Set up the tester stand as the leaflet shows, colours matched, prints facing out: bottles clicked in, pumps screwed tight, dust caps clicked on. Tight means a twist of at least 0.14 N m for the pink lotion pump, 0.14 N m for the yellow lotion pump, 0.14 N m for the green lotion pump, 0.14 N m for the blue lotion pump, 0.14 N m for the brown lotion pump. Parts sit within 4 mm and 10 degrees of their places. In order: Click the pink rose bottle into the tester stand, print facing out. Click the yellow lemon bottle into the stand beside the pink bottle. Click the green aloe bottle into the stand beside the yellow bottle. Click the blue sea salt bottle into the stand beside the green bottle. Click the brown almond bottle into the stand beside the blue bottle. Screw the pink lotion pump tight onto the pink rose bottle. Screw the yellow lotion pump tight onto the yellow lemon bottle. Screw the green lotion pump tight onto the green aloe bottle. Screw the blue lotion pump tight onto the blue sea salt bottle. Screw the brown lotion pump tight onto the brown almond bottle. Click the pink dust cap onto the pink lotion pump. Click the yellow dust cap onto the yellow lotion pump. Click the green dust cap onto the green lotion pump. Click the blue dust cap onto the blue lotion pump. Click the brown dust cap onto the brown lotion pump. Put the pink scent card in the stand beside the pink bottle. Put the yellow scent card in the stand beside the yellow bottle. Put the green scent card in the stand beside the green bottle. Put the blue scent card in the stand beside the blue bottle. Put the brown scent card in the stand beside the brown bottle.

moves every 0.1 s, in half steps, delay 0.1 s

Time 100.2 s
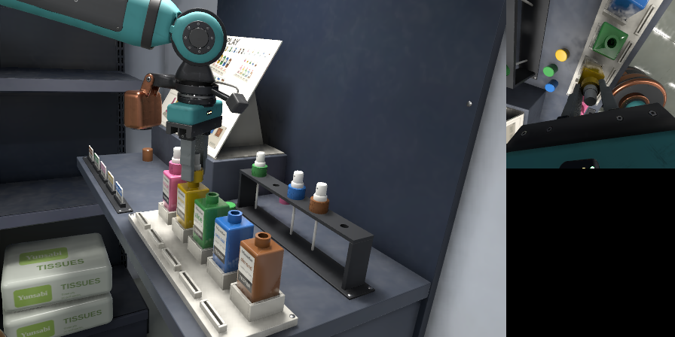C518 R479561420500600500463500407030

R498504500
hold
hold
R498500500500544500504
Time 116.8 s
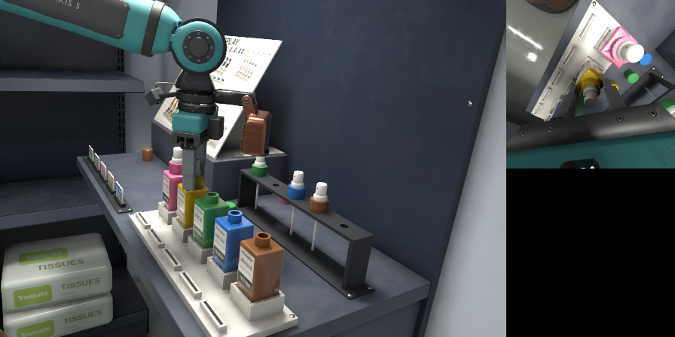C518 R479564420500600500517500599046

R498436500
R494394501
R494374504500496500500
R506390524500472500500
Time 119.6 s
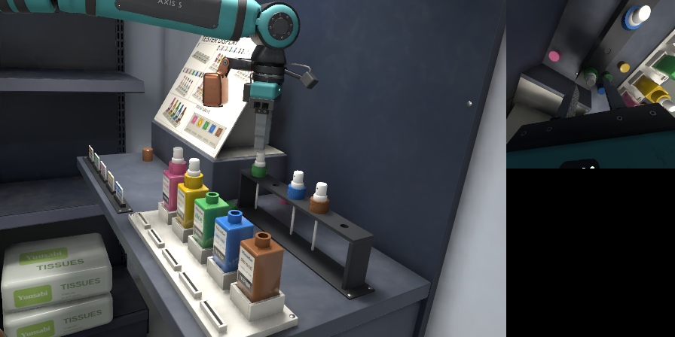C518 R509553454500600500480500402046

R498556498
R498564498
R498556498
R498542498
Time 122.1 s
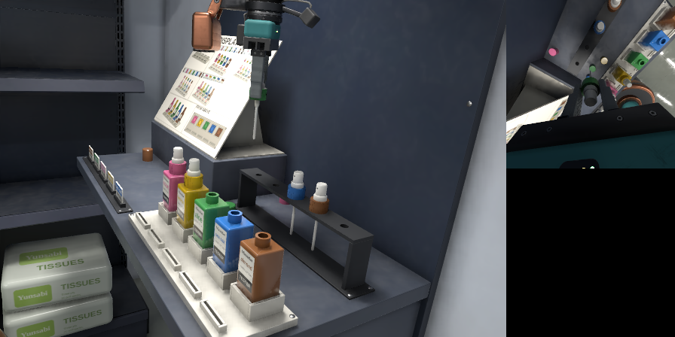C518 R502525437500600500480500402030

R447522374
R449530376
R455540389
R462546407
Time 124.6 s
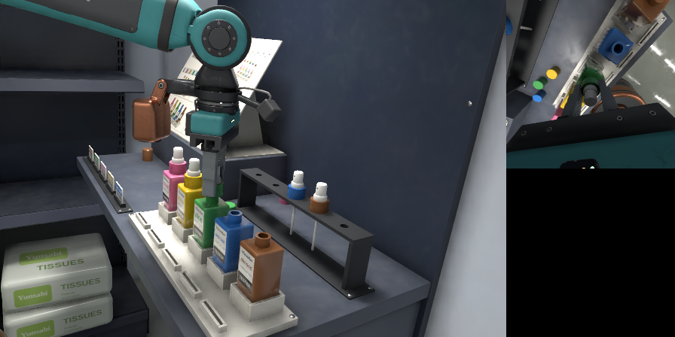C518 R489560403500600500480500402030

R498508500
hold
hold
hold
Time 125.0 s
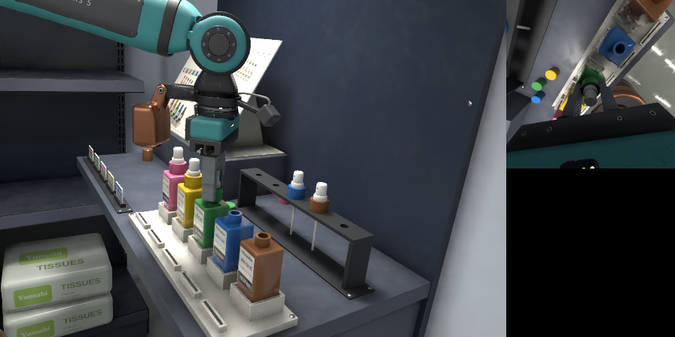C518 R489562403500600500480500402030

R498500500500546500504
R498502500500592500500
R498502500500624500500
R498502500500632500500
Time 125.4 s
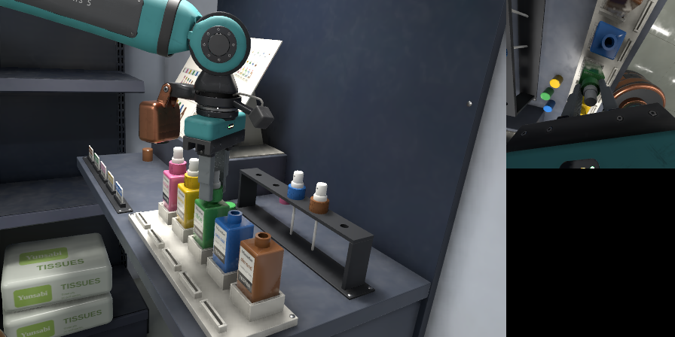C518 R489562403500600500440500420030

R498502500500634500500
R498502500500634500500
R498502500500632500500
R498502500500632500500
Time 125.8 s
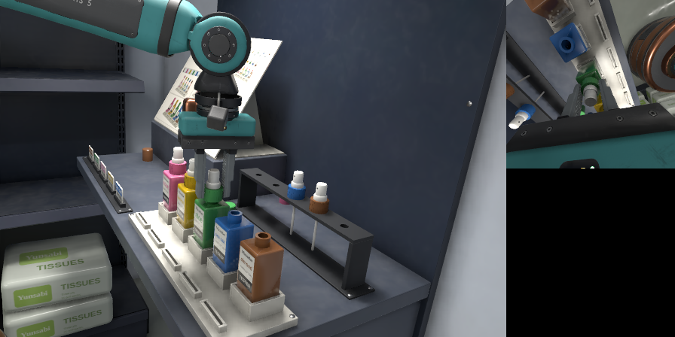C518 R489562403500600500402500480030

R498502500500632500500
R498502500500634500500
R498502500500634500500
R498502500500634500500
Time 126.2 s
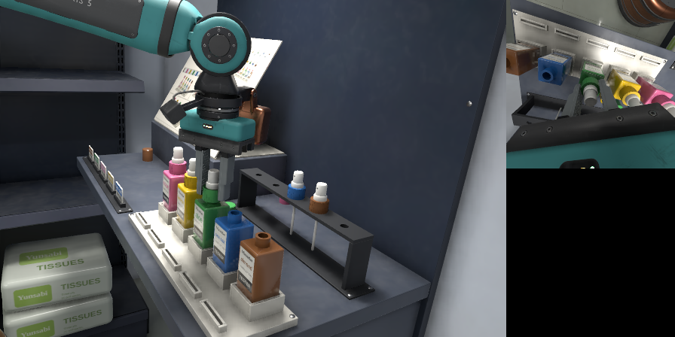C518 R489562403500600500425500567030

R498502500500632500500
R498502500500632500500
R498502500500634500500
R498502500500634500500
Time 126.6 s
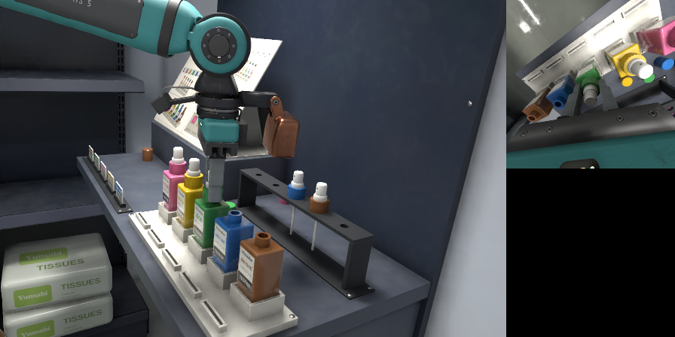C518 R489562403500600500488500599030

R496502500500634500500
R496502500500632500500
R496502500500632500500
R498502500500632502500
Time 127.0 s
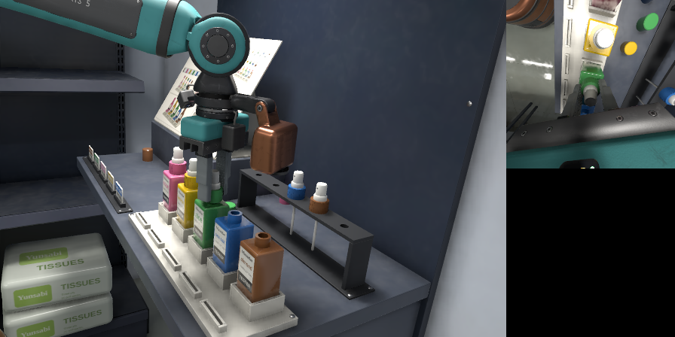C518 R489562403501600500565499576030

R498502500500634502500
R498502500500634502500
R496502500500634500500
R496502500500632500500
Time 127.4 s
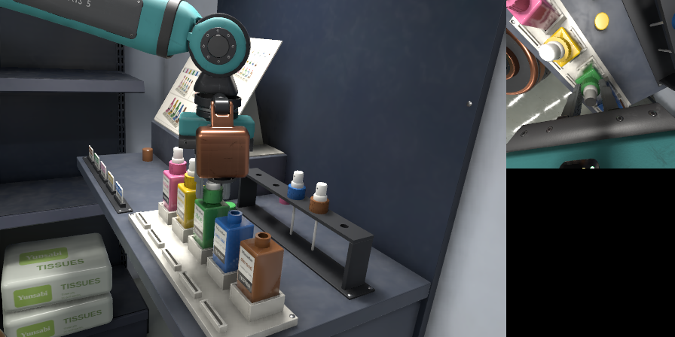C518 R489562403500600500600500503030

R498502500500632500500
R498502502500632502500
R498502502500634502500
R498502502500628500500
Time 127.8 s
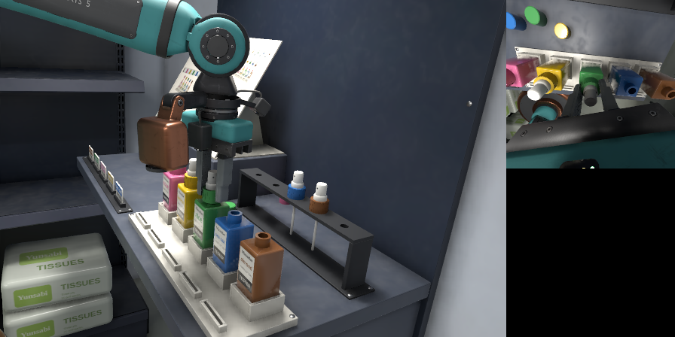C518 R489562403500600500570500429030

R498502500502596500500
R498502500502560500510
R498502500500528500508
R498500500500510500500
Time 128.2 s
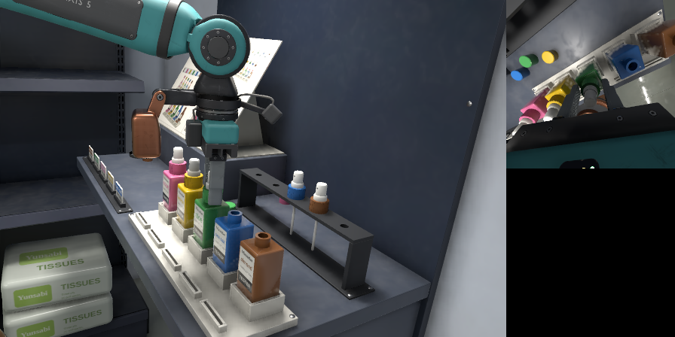C518 R489563403500600500522500402040

hold
R498496500500492500500
R498494500500454500500
R498494502500410500500
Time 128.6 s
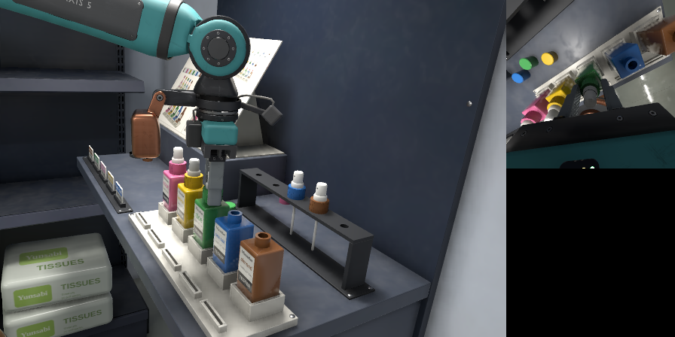C518 R489563403500600500523500403038

R498494500500380500500
R498496500500370500500
R498496500500368498500
R498498500500366498500
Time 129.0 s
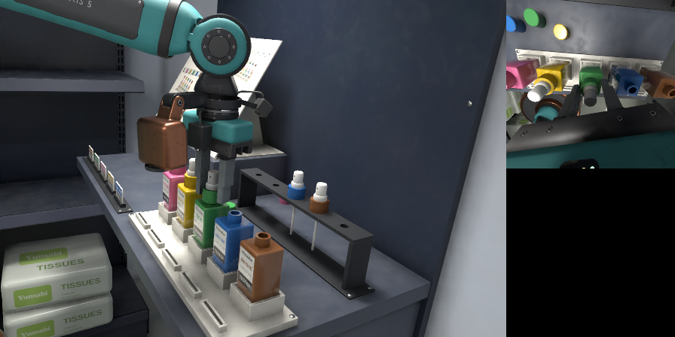C518 R489562403500600500582500442038

R498498500500368498500
R498498500500368500500
R498498502500368500500
R498496502500368500500
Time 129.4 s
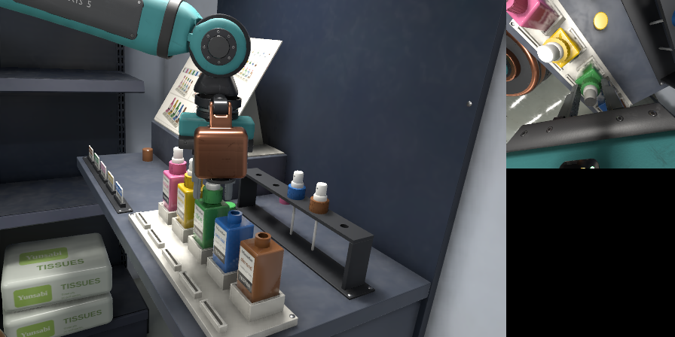C518 R489562403500600500598500521038

R498496500500368498500
R498496500500368498500
R498498500500368498500
R498498500500368500500
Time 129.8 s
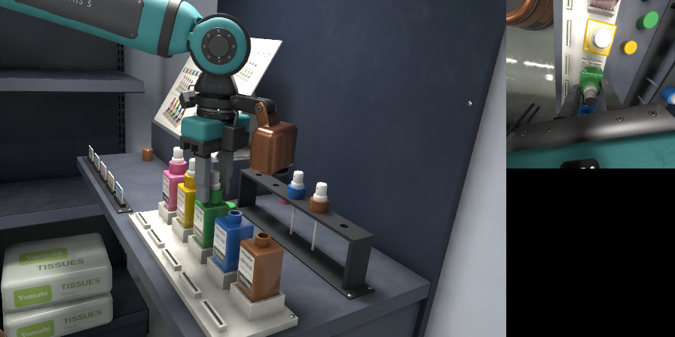C518 R489562403500600500550500586038

R498498500500368500500
R498498500500368500500
R498498500502368500500
R498498500502368500500
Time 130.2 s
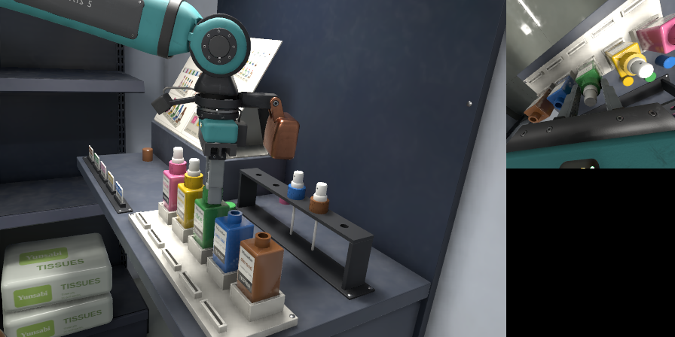C518 R489562403500600500461500592038

R498498500500368500500
R498498500500368500500
R498496500500368500500
R498498500500368500500
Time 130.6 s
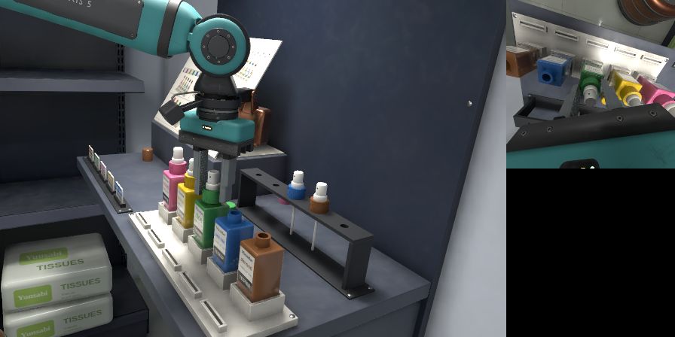C518 R489562403500600500410500543038

R498498500500368500500
R498498500500368500500
R498496500500368500500
R498498500500368500500
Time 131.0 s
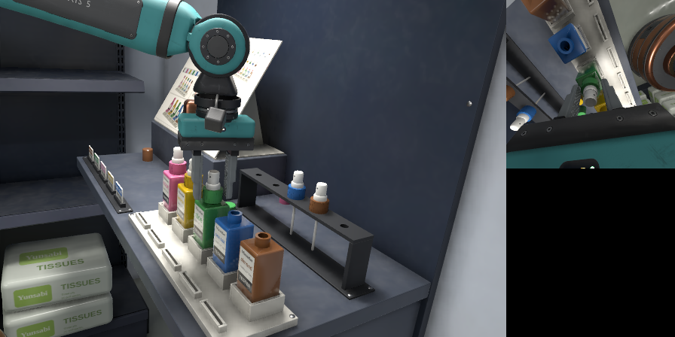C518 R489562403500600500407500462038

R498498500500368500500
R498498500500374500500
R498498500500406500500
R498498500498446500493
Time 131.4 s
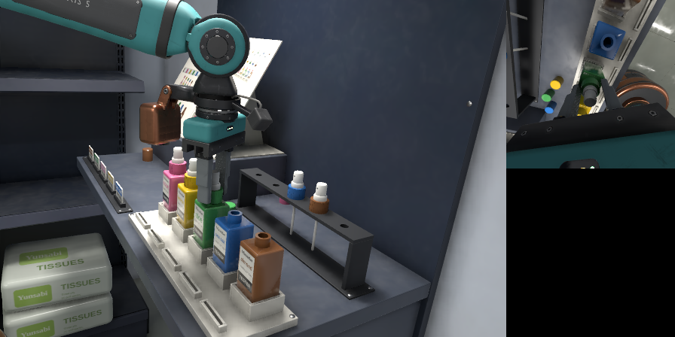C518 R489562403500600501463501407038

R498498502498478500500
R498496502498492500493
R498496500500498500500
R498496500500500500493
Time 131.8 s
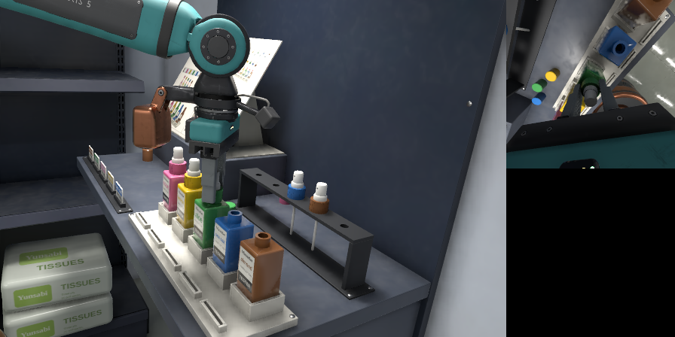C518 R489562403500600500479500402031

hold
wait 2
R498500500500546500500
R498502500500592500500
R498502500500624500500
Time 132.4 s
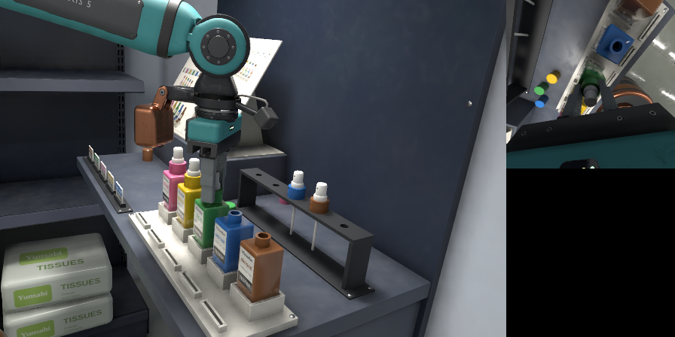C518 R489562403500600500455500410030

R498502500500630500500
R498502500500632500500
R498502500500632500500
R498502500500632500500
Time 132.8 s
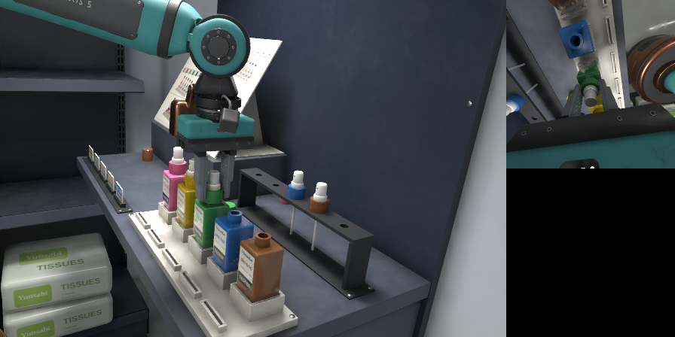C518 R489563403500600500408500462030

R498502500500632500500
R498502500500632500500
R498502500500632500500
R498502500500632500500
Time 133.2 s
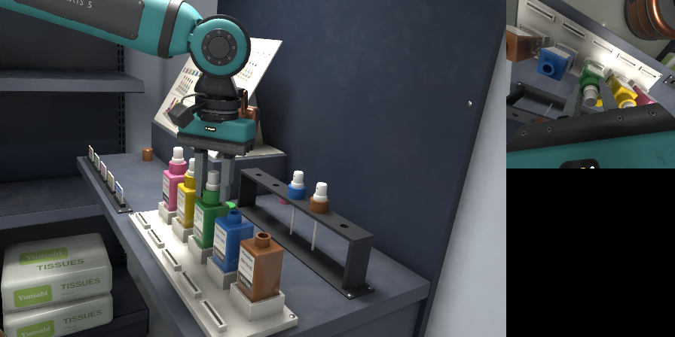C518 R489563403500600500414500551030

R498502500500632498500
R498502500500634498500
R498502500500634500500
R498502500500632500500
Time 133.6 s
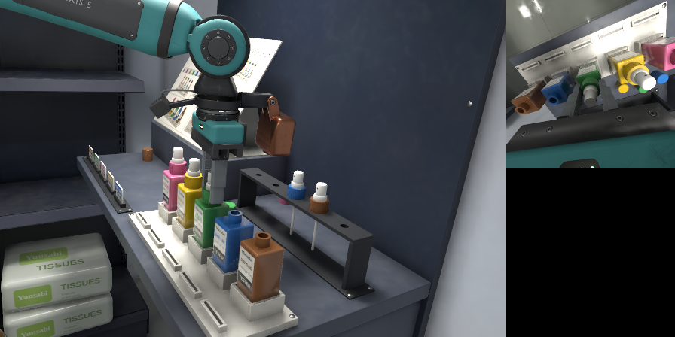C518 R489563403500600500469500595030

R498502500500632500500
R498502500500632500500
R498502500500632500500
R498502500500632500500
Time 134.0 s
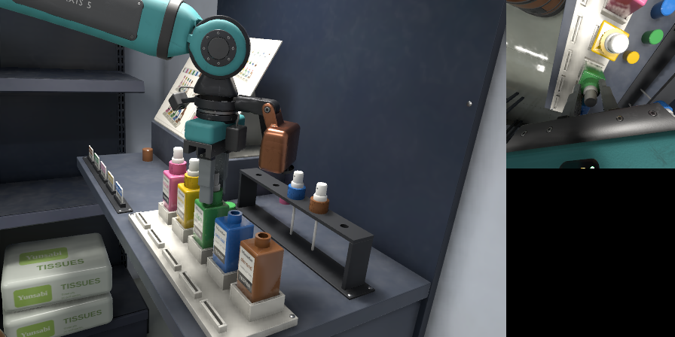C518 R489563403500600500558500582030

R498502500500632500500
R498502500500632500500
R498502500500632500500
R498502500500632500500
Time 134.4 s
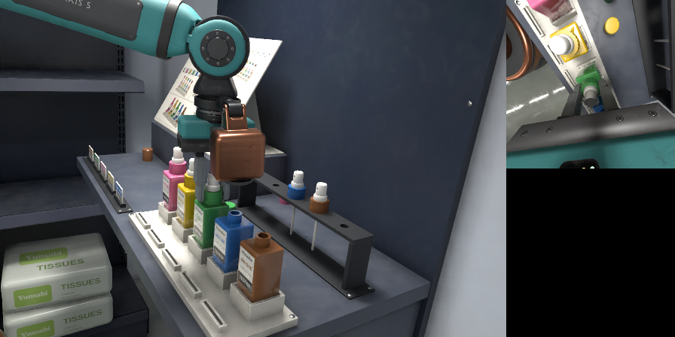C518 R489563403500600500599500513030

R498502500500632500500
R498502500500632500500
R498502500500632502500
R498502500500632502500
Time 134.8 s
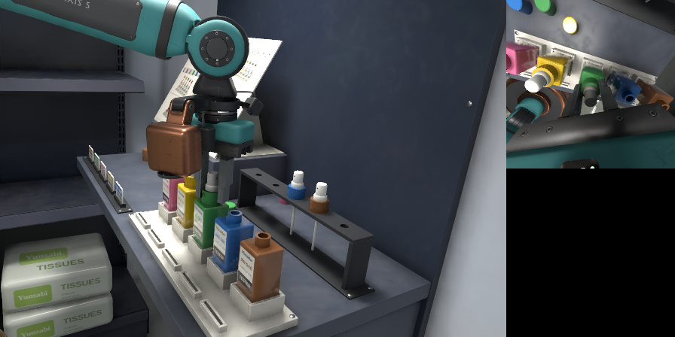C518 R488563403501600500577500436030

R498502500500626502500
R498502500500596500500
R498502500500560500510
R498502500500526500508
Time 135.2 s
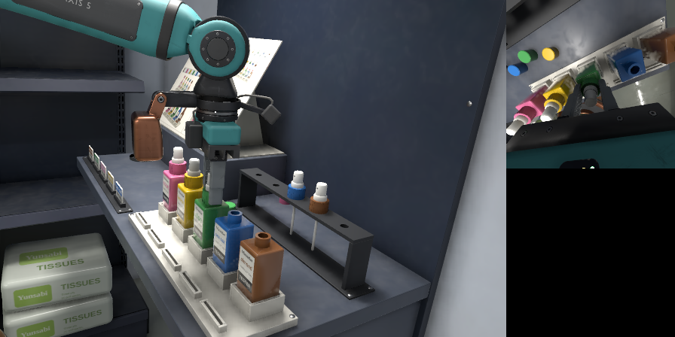C518 R489563403500600500527500404032

hold
R498496500500502500500
R498496500500494500500
R498494500500456500500
